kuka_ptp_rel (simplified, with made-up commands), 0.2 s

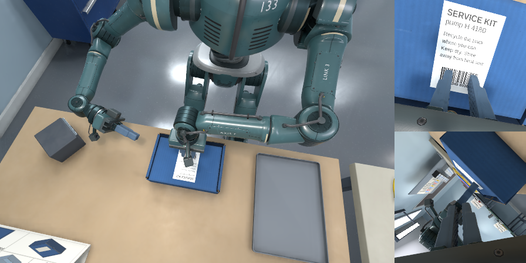R joints -14 51 4 98 132 -69 28, 377 -275 137, 28 94 -18, -53 -1 -85, 8. L joints 77 0 -98 89 71 -82 92, 389 -88 88, 11 0 -99, 0 -100 0, 24. Torso joints 417. Base. Camera 599 -22 757, -41 -7 -91, -18 98 1

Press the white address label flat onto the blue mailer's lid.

R: PTP_REL {A1 -0.12, A2 0.03, A3 0.10, A4 0.13, A5 0.01, A6 0.04, A7 0.02}
R: GRIP(9.1)
L: PTP_REL {A1 0.34, A2 0.03, A3 0.31, A4 0.66, A5 0.24, A6 -0.48, A7 0.45}
L: GRIP(24.0)
